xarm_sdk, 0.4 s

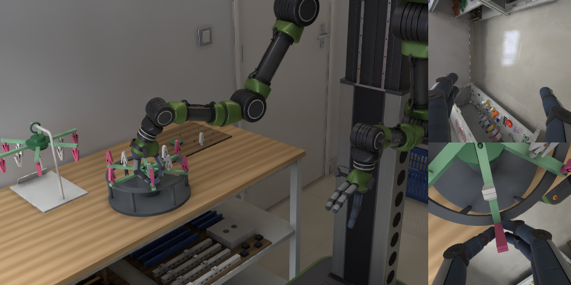R 668 -355 139, -7 8 -99, -81 58 11, 5, tips 0 -11 144, 12 10 146, -12 11 146. L 431 221 124, 71 0 -71, -71 0 -71, 126, tips 0 75 145, 12 -74 147, -12 -74 147. Base. Camera 1574 922 955, -62 -67 -41, -71 70 -5
right.set_servo_cartesian([667.5, -355.4, 139.0, 173.9, 1.3, -125.7])
right.set_gripper_position(32)
right.move_thumb(0.0, -11.2, 144.0)
right.move_index(11.5, 10.2, 146.0)
right.move_middle(-11.5, 11.2, 145.7)
left.set_servo_cartesian([431.1, 220.7, 124.1, -135.0, 0.2, -89.8])
left.set_gripper_position(850)
left.move_thumb(0.0, 75.2, 145.4)
left.move_index(11.5, -74.1, 146.5)
left.move_middle(-11.5, -74.1, 146.5)
base.move(0.0, 0.0, 0.0)

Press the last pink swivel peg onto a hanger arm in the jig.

right.set_servo_cartesian([666.9, -355.3, 125.2, 173.8, 1.3, -125.8])
right.set_gripper_position(0)
right.move_thumb(0.0, 2.9, 137.3)
right.move_index(11.5, -3.6, 139.9)
right.move_middle(-11.5, -3.6, 138.9)
left.set_servo_cartesian([431.1, 220.9, 124.1, -135.0, 0.2, -89.8])
base.move(-0.1, 0.0, 0.0)
